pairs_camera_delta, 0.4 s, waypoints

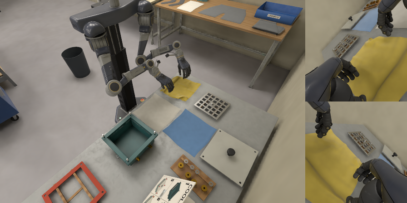R 113 -102 1212, 17 68 71, 89 21 -41, 44, tips 15 17 124, 21 76 125, 4 76 125, -13 77 122, -28 79 109. L 243 -213 1297, 11 73 68, -42 -59 69, 44, tips 15 -17 124, 21 -77 126, 4 -76 125, -13 -77 121, -28 -79 109. Base. Camera 916, -5 -65 -76

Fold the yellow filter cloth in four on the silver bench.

R: position x=+46 y=+34 z=-36 rotation rx=+3.7 ry=-2.8 rz=+6.8 grip=+1 thumb thumb_x=+0 thumb_y=+0 thumb_z=+0 index index_x=+0 index_y=+0 index_z=+0 middle middle_x=+0 middle_y=+0 middle_z=+0 ring ring_x=+0 ring_y=+0 ring_z=+0 little little_x=+0 little_y=-1 little_z=+0 | L: position x=+52 y=+29 z=-32 rotation rx=+6.0 ry=-7.9 rz=-3.8 thumb thumb_x=+0 thumb_y=+1 thumb_z=+0 index index_x=+0 index_y=+0 index_z=+0 middle middle_x=+0 middle_y=+0 middle_z=+0 ring ring_x=+0 ring_y=+0 ring_z=+0 little little_x=+0 little_y=+1 little_z=+0 | base forward=+0 left=+0 turn_left=+0.0
